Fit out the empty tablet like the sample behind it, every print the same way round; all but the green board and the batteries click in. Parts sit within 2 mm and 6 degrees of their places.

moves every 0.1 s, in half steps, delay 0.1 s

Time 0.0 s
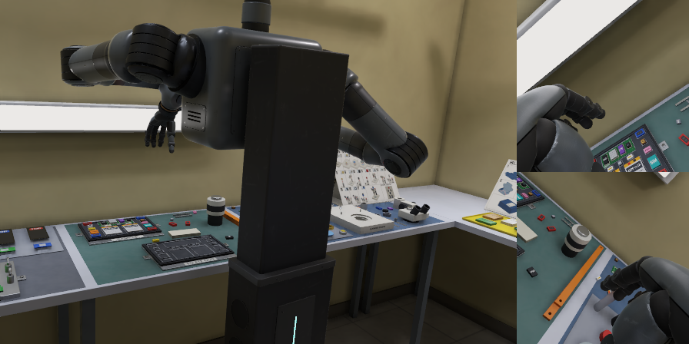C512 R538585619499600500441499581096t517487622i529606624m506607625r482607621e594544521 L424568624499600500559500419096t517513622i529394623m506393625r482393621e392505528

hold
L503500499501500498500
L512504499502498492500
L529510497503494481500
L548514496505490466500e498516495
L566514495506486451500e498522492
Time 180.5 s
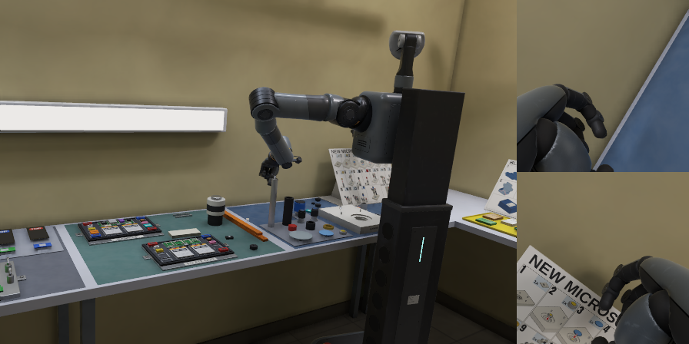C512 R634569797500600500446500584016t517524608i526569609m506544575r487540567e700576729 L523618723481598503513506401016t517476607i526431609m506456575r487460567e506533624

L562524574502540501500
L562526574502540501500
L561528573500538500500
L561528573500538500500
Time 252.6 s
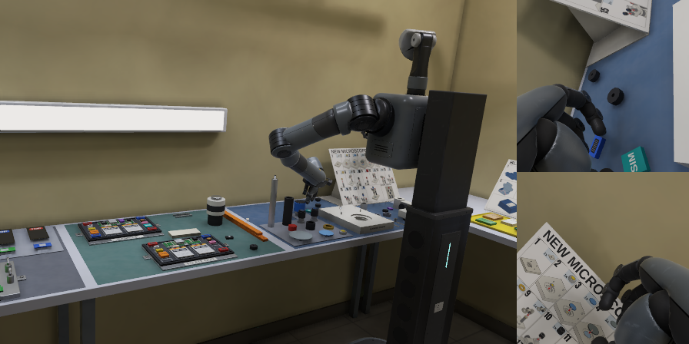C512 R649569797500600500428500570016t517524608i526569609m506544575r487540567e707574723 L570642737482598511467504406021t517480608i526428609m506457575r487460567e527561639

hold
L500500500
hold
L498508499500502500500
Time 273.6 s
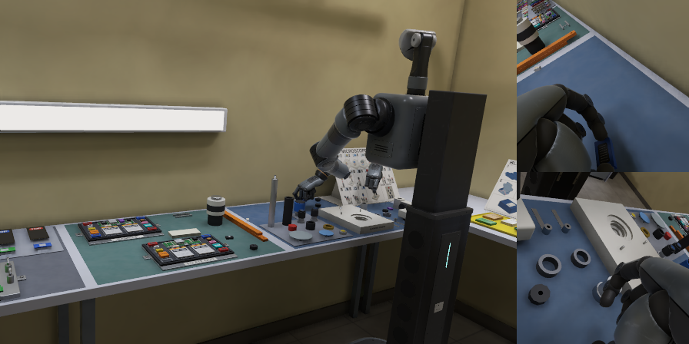C512 R654630772499600505459504409022t517520608i526573609m506544575r487540567e711572722 L565642752494598520589496545013t517475608i526434609m506455564r486457556e569571670

R540532501496462498500e500472525
R542532502496462498500e499474522
R543530500496464498500e498482517
R541528499496466498500e498484512
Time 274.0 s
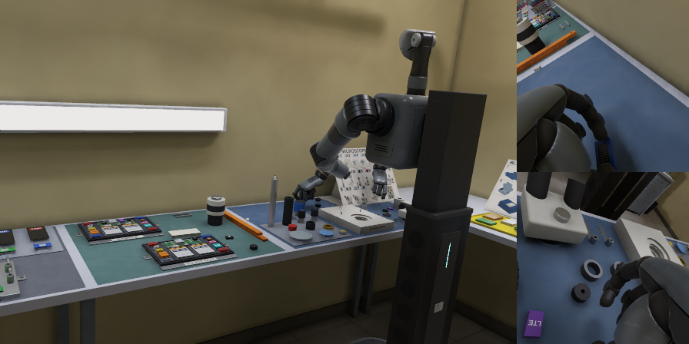C512 R663638772499600502487502401022t517520608i526573609m506544575r487540567e711567727 L565642752494598520589496545013t517475608i526434609m506455564r486457556e569571670

R539526498496468498500e500484513
R533520497498476499500e502488508
R523514499500484500500
R513506500501492498500
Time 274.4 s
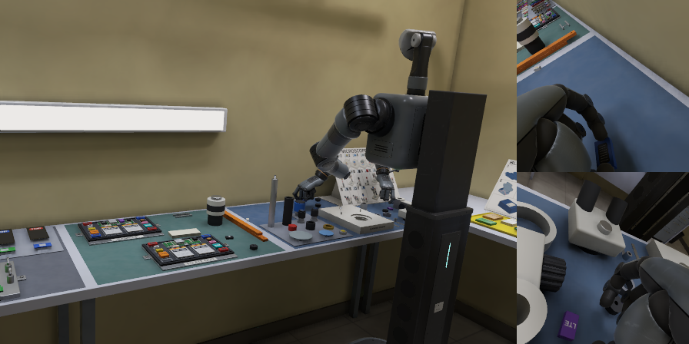C512 R670642772499600500505500400022t517520608i526573609m506544575r487540567e711565728 L565642752494598520589496545013t517475608i526434609m506455564r486457556e569571670

R504502497
hold
hold
R513512500
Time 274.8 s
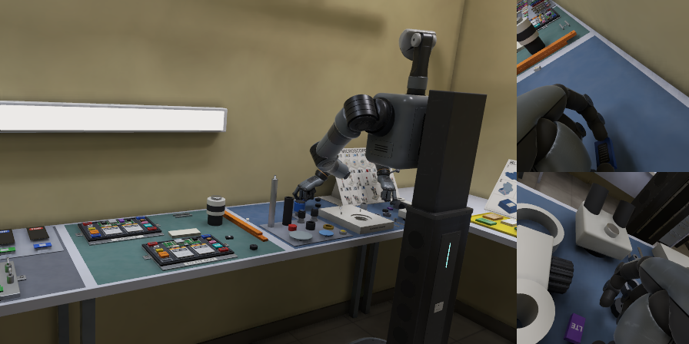C512 R670642772500600500507500400022t517520608i526573609m506544575r487540567e711565728 L565642752494598520589496545013t517475608i526434609m506455564r486457556e569571670

R524526502
R518530501
R506524501
R500516500500500500500
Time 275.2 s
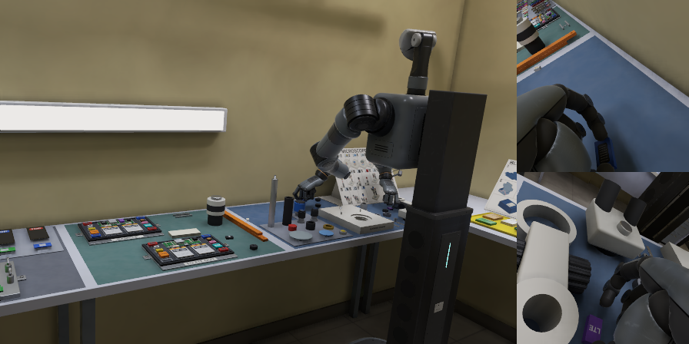C512 R674648772500600500506500400022t517520608i526573609m506544575r487540567e710566728 L565642752494598520589496545013t517475608i526434609m506455564r486457556e569571670

R500510500
R500506500
hold
hold
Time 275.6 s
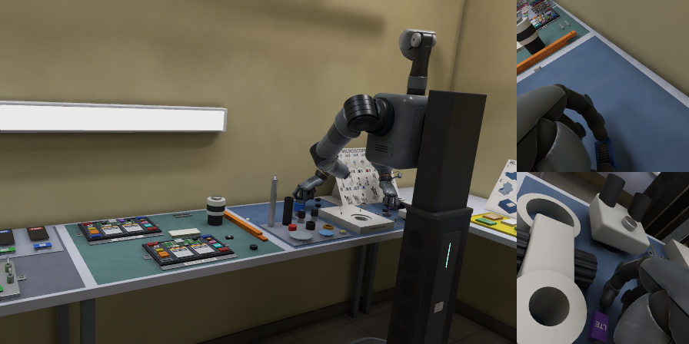C512 R674650772500600500506500400022t517520608i526573609m506544575r487540567e709567728 L565642752494598520589496545013t517475608i526434609m506455564r486457556e569571670

Rt500503500i500497500
Rt500505500i500495500
Ri500495500
Ri500495500
Ri500495500
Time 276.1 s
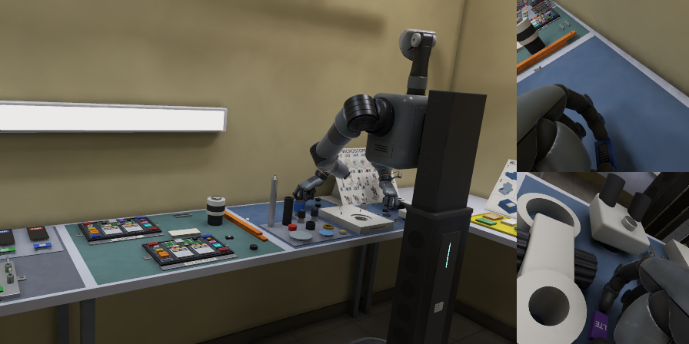C512 R674650772500600500506500400015t517524608i526568609m506544575r487540567e709567728 L565642752494598520589496545013t517475608i526434609m506455564r486457556e569571670

Rt500502500i500495500
Rt500501500i500497500
Rt500501499i500498499m500500499r500500499
Rt501502498i500497498m500500497r500500497
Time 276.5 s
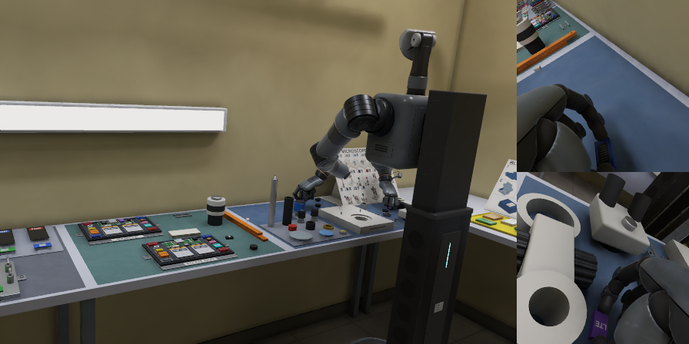C512 R674650772500600500506500400012t517525608i526564610m506544575r487540567e710567728 L565642752494598520589496545013t517475608i526434609m506455564r486457556e569571670

R500494500
R498486499t500504499i499495498m500500497r500500497
R496478498t500504499m500500497r500500497
R496472500t500505499i499494498m500500497r500500497
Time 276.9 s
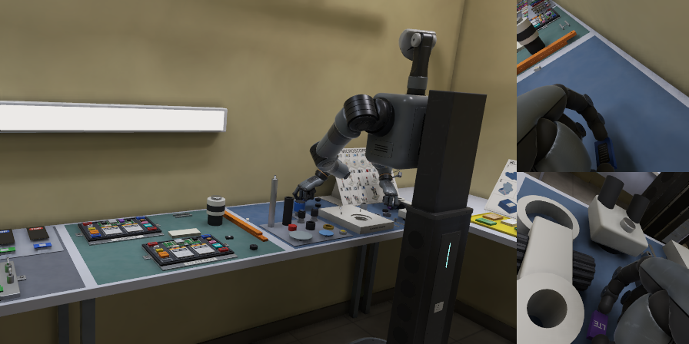C512 R674648772500600500506500400012t517526608i526564609m506544572r487540564e711566727 L565642752494598520589496545013t517475608i526434609m506455564r486457556e569571670

R496468500t501505498m500500497r500500497
R494472499t501507497i500492497m500500497r500500497
R496484500
R500494500m500500497r500501498
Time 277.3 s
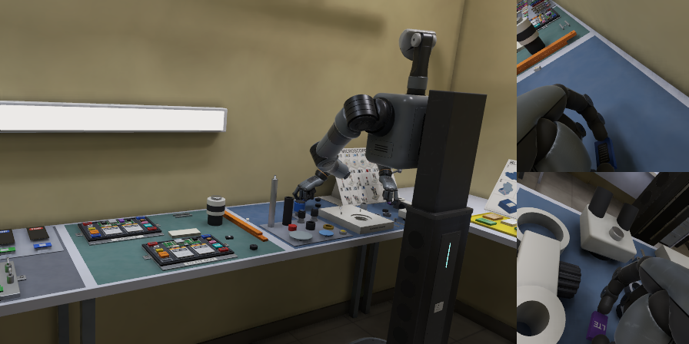C512 R673642772500600500506500400011t517526608i525564610m506544568r487540560e713564728 L565642752494598520589496545013t517475608i526434609m506455564r486457556e569571670

hold
hold
R487482491500508500500i499491496m500501498r500501498 L497482496500508500500
R474462481500518500500e521482500 L495464493500516500500
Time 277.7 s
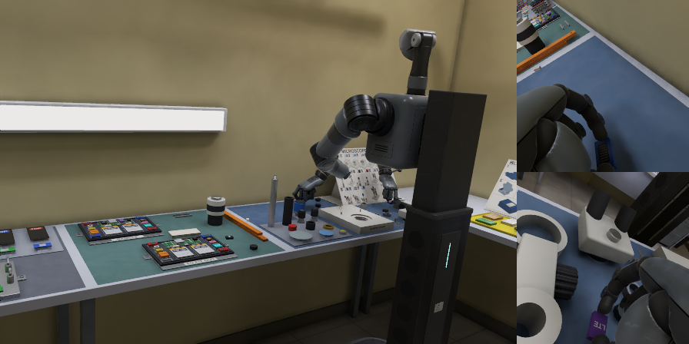C512 R672641772500600500506500400011t517526608i525564610m506544565r487541558e714564727 L565642752494598520589496545013t517475608i526434609m506455564r486457556e568571669

R460454474500526500500e526470503 L491446486500524500500
R449454473500534500500e521478500 L492434485500532500500
R444458472499536502500e516490495 L491428484500534500500
R442464473499536502500 L491428484500534500500
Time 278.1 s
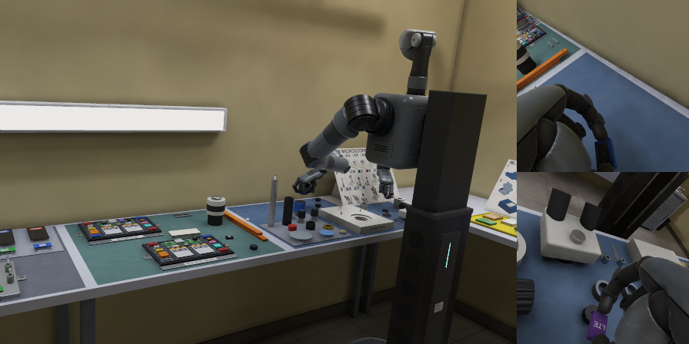C512 R663631766501600500484500401012t517526608i525564610m506545564r487542556e718559727 L564629749498598521597496526013t517475608i526434609m506455564r486457556e553570662

R443466472500538500500 L492426485500534500500
R443464467500538500500 L492424485500532500500e443474474
R442460460499536502500 L492428485500530500500e449470477
R442458455499536502500e518508480 L493434487500528500500e457472479
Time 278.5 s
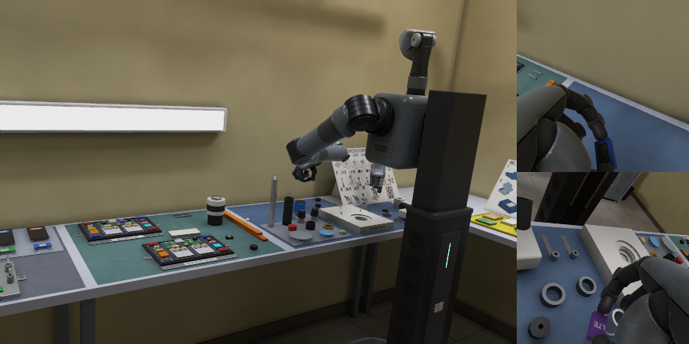C512 R651624759501600500458501409012t517526608i525564610m506545564r487542556e722559725 L562613746503598521600496501013t517475608i526434609m506455564r486457556e541565656

R445456450499536502500 L494448490498522499500
R447456447500538500500 L496462491498514499500
R452454442500538500500 L498480495500506500500
R453454439499536502500
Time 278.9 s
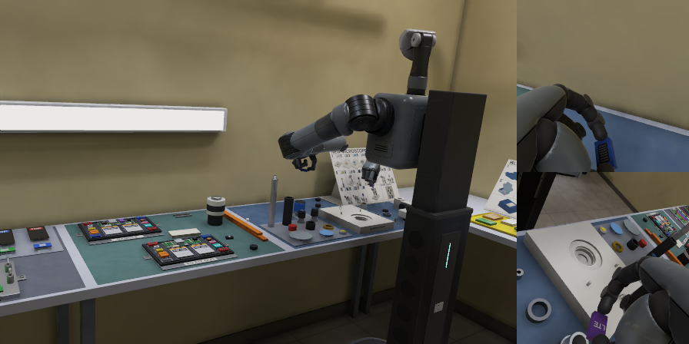C512 R639614748501600500434501425012t517526608i525564610m506545564r487542556e727559720 L561603744507598520599496487013t517475608i526434609m506455564r486457556e536562653

R455456440499532502500 L500498500
R457458445499530502500
R464466458500524500500
R475476471500514500500
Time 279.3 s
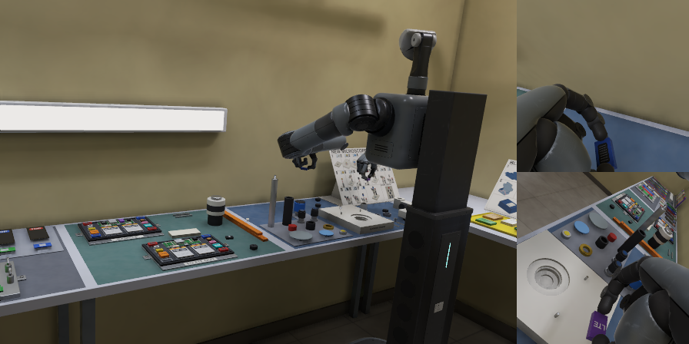C512 R629604735500600500418500442012t517526608i525564610m506545564r487542556e729558718 L561603744506598520599496487013t517475608i526434609m506455564r486457556e536562653

R487488486499506502500
hold
R500500500
hold
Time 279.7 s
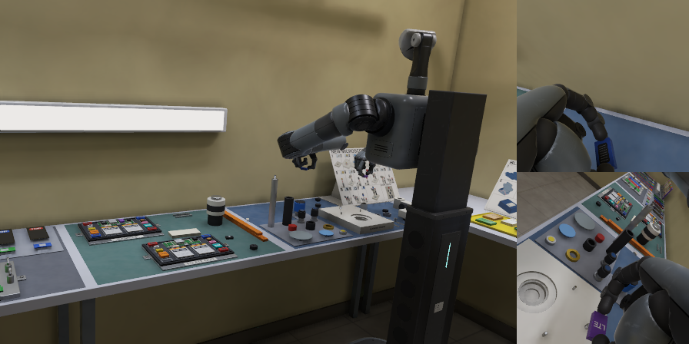C512 R627602733500600500416500446012t517526608i525564610m506545564r487542556e729558718 L561603744506598520599496487013t517475608i526434609m506455564r486457556e536562653

B499500501
B493500507
B482500519
B470499534
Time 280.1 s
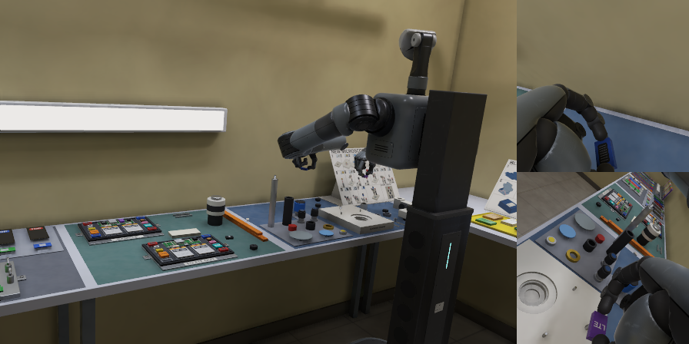C512 R627603731500600500417499445012t517526608i525564610m506545564r487542556e729558717 L561603742506598520599496488013t517475608i526434609m506455564r486457556e538562648

R502496492 B459498547
R500496491 L500496491 B449497557
L499498493 B442497562
R501498498 B438496565
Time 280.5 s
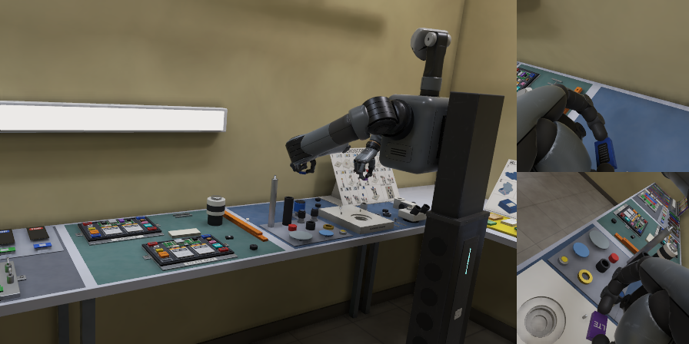C512 R623602712500600500426500433012t517526608i525564610m506545564r487542556e726558713 L556603712503598520600496503013t517475608i526434609m506455564r486457556e548562614

B436496567
B438496566
B442497561
B449497554
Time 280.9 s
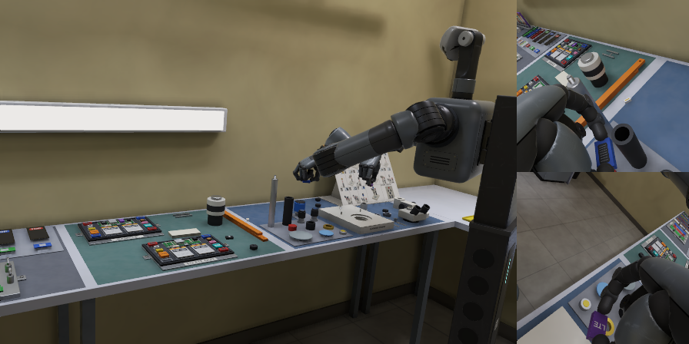C512 R623602684499600500441500419012t517526608i525564610m506545564r487542556e724559707 L558603671499598521597496523013t517475608i526434609m506455564r486457556e570562573

B457498545
B468499533
L497502505 B480499519
R497504505 B493499508
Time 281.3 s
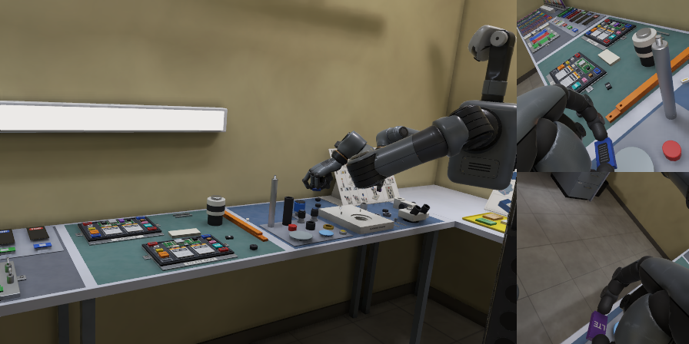C512 R627602667499600500451500413012t517526608i525564610m506545564r487542556e723558703 L564602646496598521594496535013t517475608i526434609m506455564r486457556e585562554

R497504505 L496504507498500499500 B503499506
R497502505 B509500514
B513500526
R497500496 L497500496 B518500537
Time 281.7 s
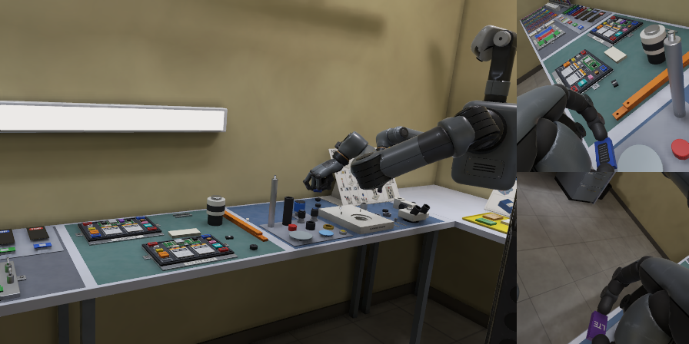C512 R623602667499600500454499411012t517526608i525564610m506545564r487542556e717558705 L561603644496598520593496538013t517475608i526434609m506455564r486457556e583562552

R498500495501500498500 L498498495 B522501546
R496500498 B526501554
L496502498 B531501561
B534502566
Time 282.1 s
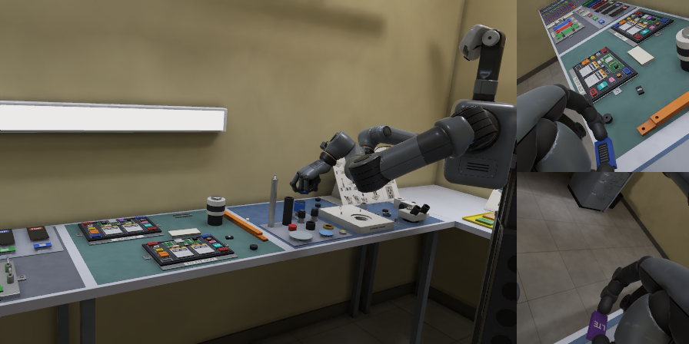C512 R604602660500600500466500406012t517526608i525564610m506545564r487542556e689558712 L545603629493598519587496550013t517475608i526434609m506455564r486457556e579562541

B537502574
R497500496 B539503578
B542503580
B543504583
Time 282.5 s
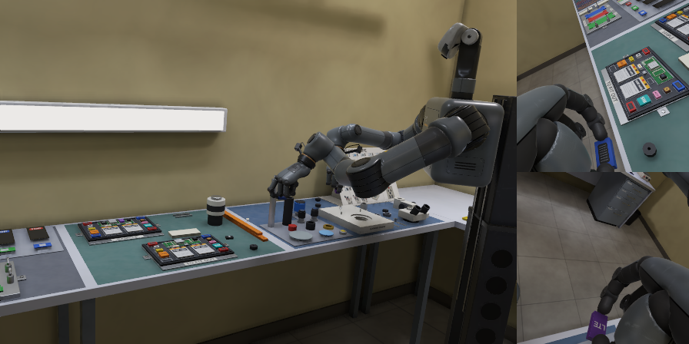C512 R574602646500600500487500401012t517526608i525564610m506545564r487542556e644559715 L523603603489598517574496567013t517475608i526434609m506455564r486457556e575562523

B543504583
L501500498 B543504583
B543504580
B542504578
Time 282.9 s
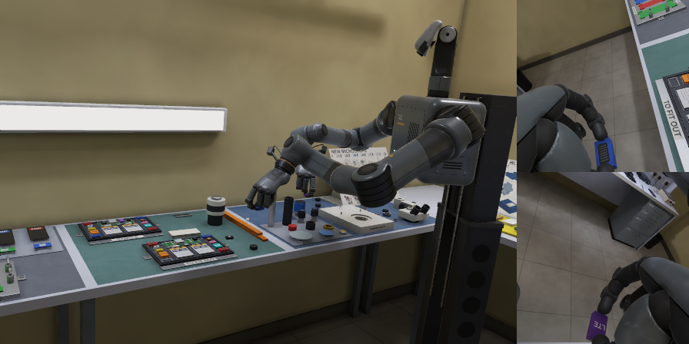C512 R544602622500600500512500401012t517526608i525564610m506545564r487542556e595559706 L505603568485598514555496583013t517475608i526434609m506455564r486457556e576562503

B539504574
B537503568
B534503561
B531503555
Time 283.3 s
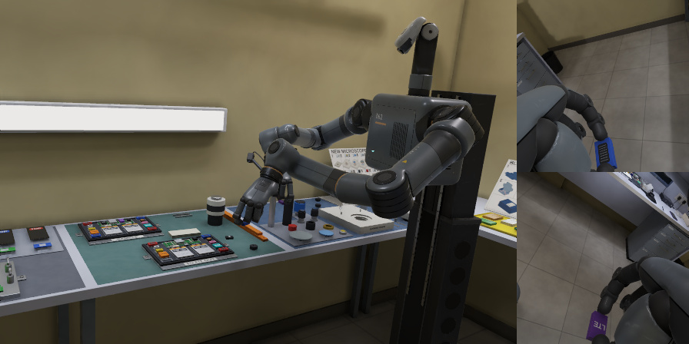C512 R523602594500600500534500406012t517526608i525564610m506545564r487542556e556559688 L498603533483598511535496594013t517475608i526434609m506455564r486457556e581562486

B527502549
Rt500507498i499490495r500501500 B523502539
R501498503 L501498503 B518502531
B513501524
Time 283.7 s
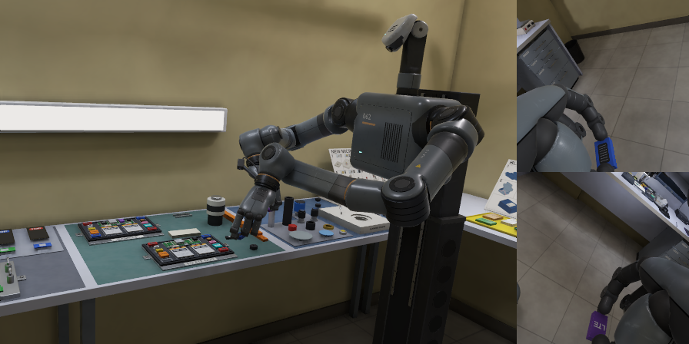C512 R513602574500600500547500412012t517526608i525564610m506545564r486543556e534558674 L497603510481598508521496598013t517475608i526434609m506455564r486457556e585562477

B508501515
R503500504 L500498504 B504501506
R503500504 B505501497
B512501486
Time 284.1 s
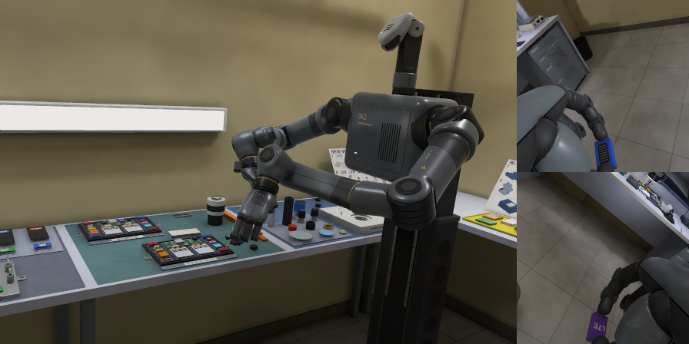C512 R511602569500600500550500413012t517526609i525563609m506545564r486543556e530558671 L496603505481598508518496598013t517475608i526434609m506455564r486457556e584562475

B521501472
R494502499 L495504497 B530500456
L494504499 B538499442
L495502504 B545498431
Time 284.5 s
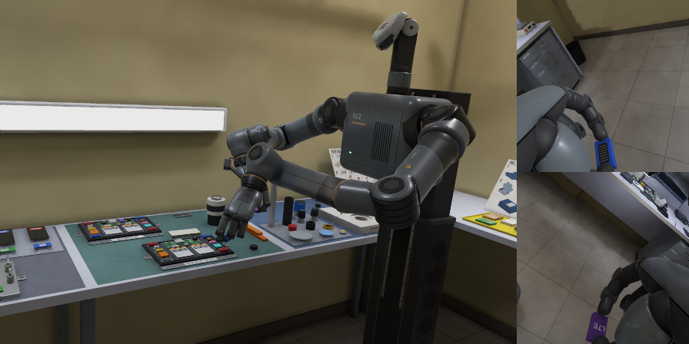C512 R502602573500600500543500410012t517526609i525563609m506545564r486543556e528558673 L482603509481598509525496597013t517475608i526434609m506455564r486457556e564562473

R498500504498502499500 B550497424
B555495418
L497500501500502500500 B558495415
R499502502 B560494415
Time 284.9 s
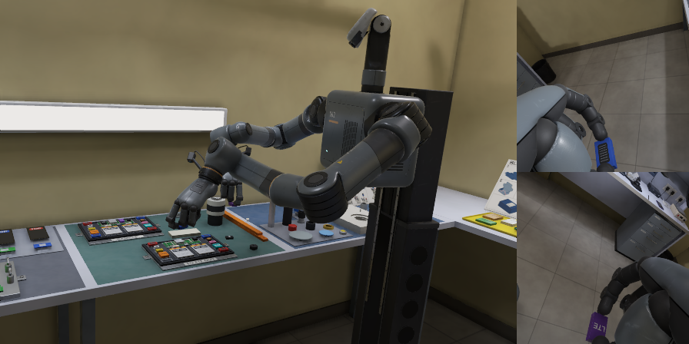C512 R482602588500600500522500403012t517526609i525563609m506545564r486543556e530558681 L450603530484598513545496589013t517475608i526434609m506455564r486457556e520562477

B560494417
B559494419
B556494425
B552495431
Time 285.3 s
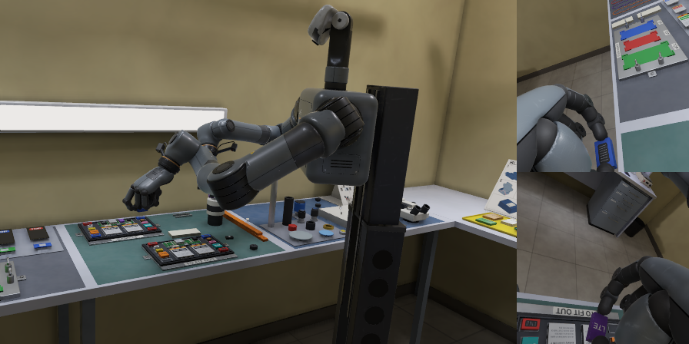C512 R464602610500600499498499400012t516526609i525563609m506545564r486543556e533558688 L418603561488598516566496575013t517475608i526434609m506455564r486457556e475562493

B547495440
R501498498 B540496451
L504498497 B533497461
Lt500495498i499509495 B524497473
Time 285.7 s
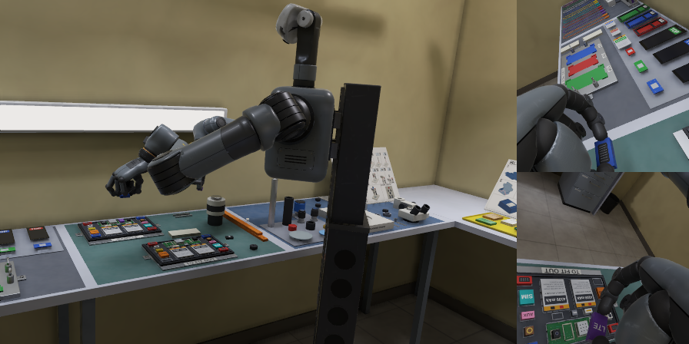C512 R454602629500600499480499402012t516526609i525563609m506545564r486543556e536558693 L400603590491598518579496562013t517475608i526434609m506455564r486457556e446562510

R504498497 B516498483
R503498495502498501500t502508497i499492496 L504496493
hold
hold
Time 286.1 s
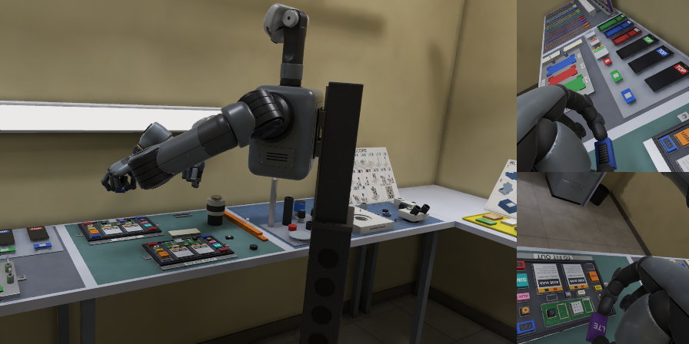C512 R450603633500600500477500403012t517526609i525563609m506545564r486543556e534558694 L395603596491598518581496559013t517475608i526435609m506455564r486457556e440562513

R503498499 L503498499500498500500
L499502502500498500500
L498502504
hold
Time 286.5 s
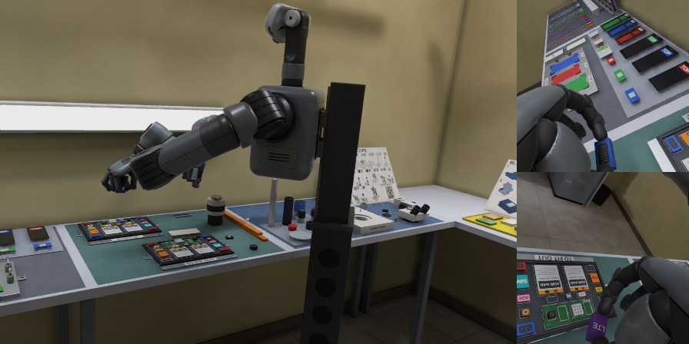C512 R451602633500600500477500403012t517526609i525563609m506545564r486543556e535558694 L396603596491598519581496559013t517475608i526435609m506455564r486457556e440562513

hold
hold
hold
R498518490500492500500 L495502488500508500500 B500500500
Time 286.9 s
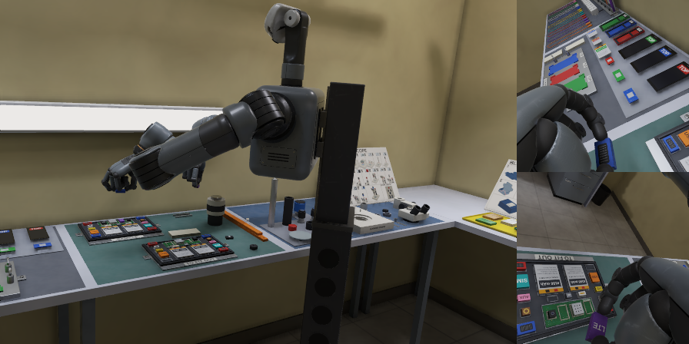C512 R451602633500600500477500403012t517526609i525563609m506545564r486543556e535558694 L396603596491598519581496559013t517475608i526435609m506455564r486457556e440562513

R496538478499482497500 L490504472500518500500
R493554467499472497500 L485504456500526500500t502494498i499509496
R490564459499466497500 L483504448500532500500
R491572454500464496500 L482506445500536500500
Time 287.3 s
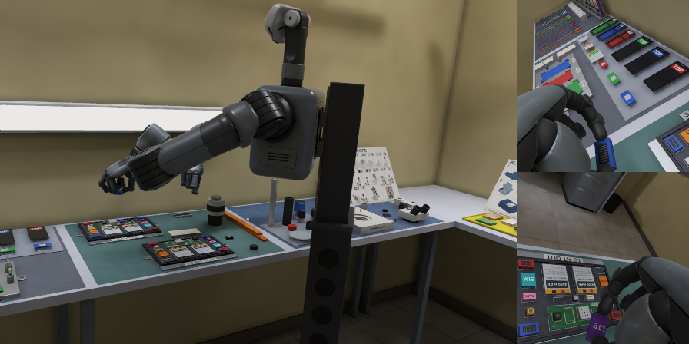C512 R450611628501600500492500400012t517526609i525563609m506545564r486543556e527565690 L394603590494598520589496546013t517475608i526435609m506455564r486457556e442560501

R493574453502466496500 L481506447500536500500e516472420
R495574454501466498500 L482506445500534500500e518466424
R499574456501464498500 L482506445500534500500
R500570457502466496500 L481506442502536501500
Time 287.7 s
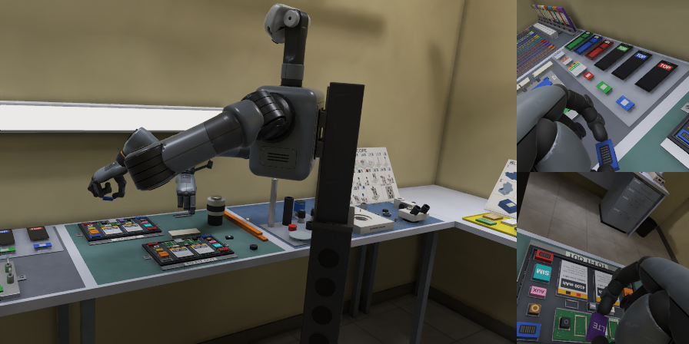C512 R449628618504600501519500402012t517526609i525563609m506545564r486543556e515573682 L390605578499598520598496521013t517475609i526435609m506455564r486457556e446554485

R501564460502470496500 L481506442503536499500
R499552468501478498500 L481506442501536498500
R501538478500486500500 L480504444500534500500
R501518489 L481504447500532500500
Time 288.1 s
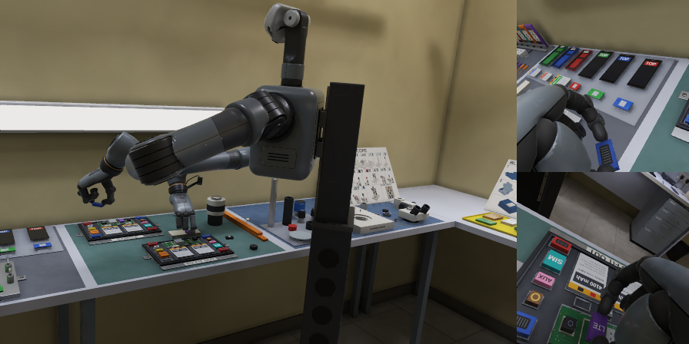C512 R449641610506600503538500408012t517526609i525563609m506545564r486543556e507577675 L386607565505598520600496494013t517475609i526435609m506455564r486457556e453547472

L483504450500528500500
R500500500 L486504458500522500500
L489504469500516500500
L495502484
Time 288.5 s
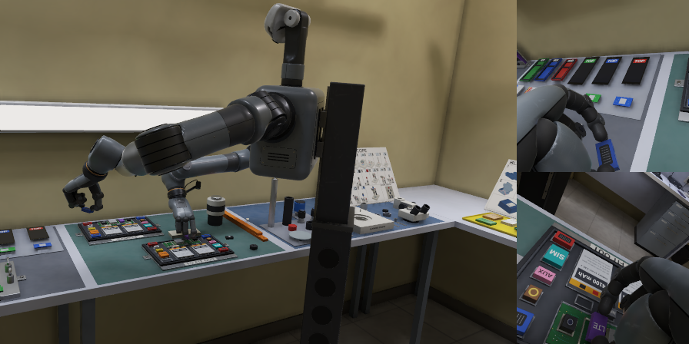C512 R449642609506600503539501408012t517526609i525563609m506545564r486543556e507578675 L383607555509598519597496475013t517475609i526435609m506455564r486457556e456541467

L498500495
hold
hold
R502506501504500505500
R504512502510502507500
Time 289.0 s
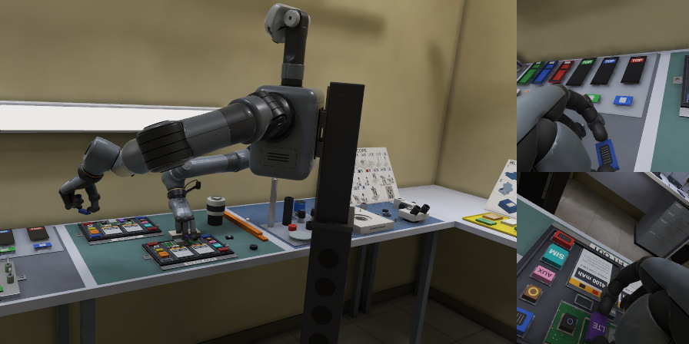C512 R449642610505600503539501408012t517526609i525563609m506545564r486543556e507578675 L383608554509598519596496473013t517475609i526435609m506455564r486457556e456541467

R502512501508502506500
R501510498
R501508498t501509496
R498506499
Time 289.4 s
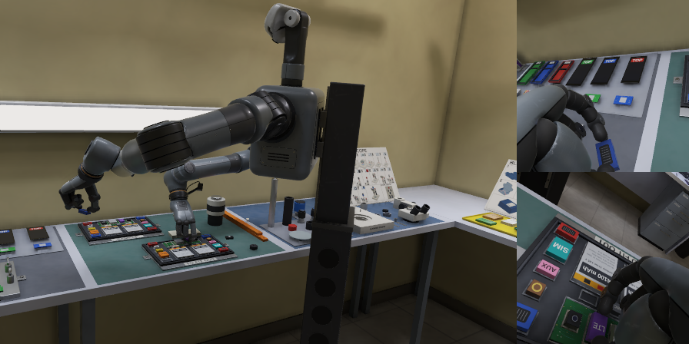C512 R449645610502600508538506408012t517526609i525563609m506545564r486543556e508578675 L383608554509598519596496473013t517475609i526435609m506455564r486457556e456541467

hold
R500500500
hold
hold
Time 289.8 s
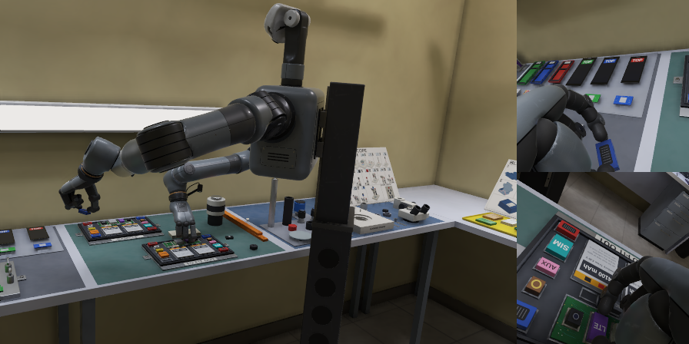C512 R449645610502600508538506408012t517526609i525563609m506545564r486543556e508578675 L383608554509598519596496473013t517475609i526435609m506455564r486457556e456541467

hold
Rt501504498i500496498
Rt499500500i500499500
Rt500499500i500501500
Rt500498500i500502500
Rt500497500i500503500
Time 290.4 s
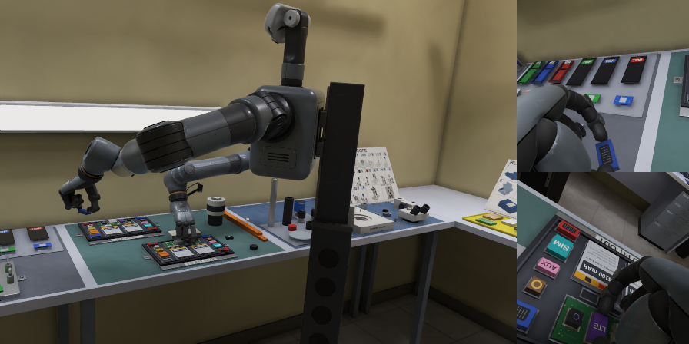C512 R449645610502600508538506408013t517525609i525564610m506545564r486543556e508578675 L383608554509598519596496473013t517475609i526435609m506455564r486457556e456541467

Rt501495500i501507500m500499504r500498504
Rt501498499m500498507r500497506
R500500500m500499507r500498507
Rt500501499i500501499m500500506r500499506
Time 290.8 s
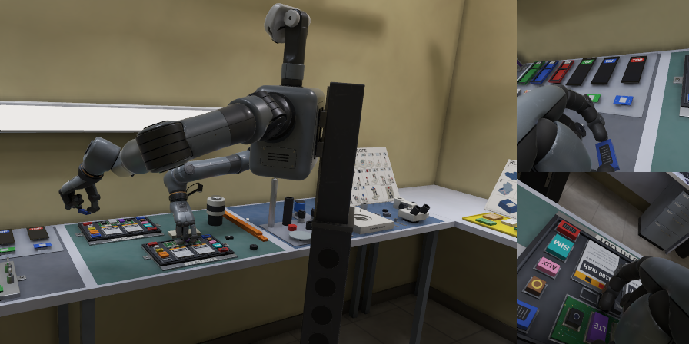C512 R449645610502600508538506408019t517521608i526571610m506543570r487540562e508578675 L383608554509598519596496473013t517475609i526435609m506455564r486457556e456541467

Rm500501504r500500504
R503494504
R509482509500502500500m500500502
R523476526500506500500m500500501 Lt501493497i499507497
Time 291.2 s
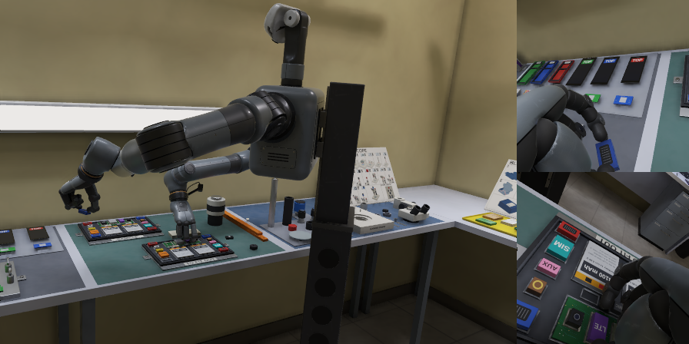C512 R450644611502600508538506408019t517522608i526571609m506544574r487540566e509578676 L383608554509598519596496473013t517475609i526435609m506455564r486457556e456541467

R540478544499510502500
R558486561501514503500t500501500i500499500
R571492570501516503500t500504499i500497499m500500499r500500499
R577494577499518502500t500501500i500499500m500499500r500500501
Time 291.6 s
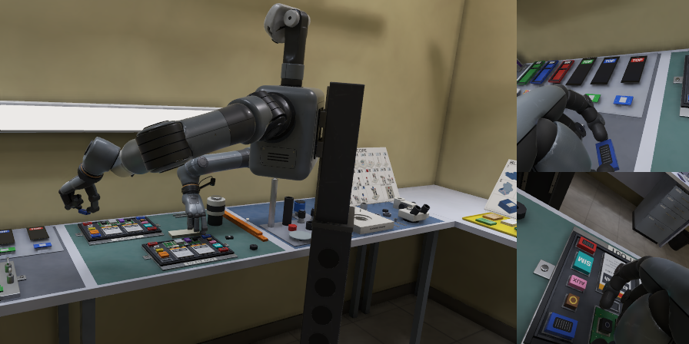C512 R461640623500600508528507404017t517523607i526569608m506544575r487540566e525571686 L383608554509598519596496473013t517475608i526435609m506455564r486457556e456541467

R577492577499516502500t500503499i500497499m500500499r500500499
R577488577500516500500t500499500i500500501m500500501r500500501
R574482578500516500500
R570480581499514502500
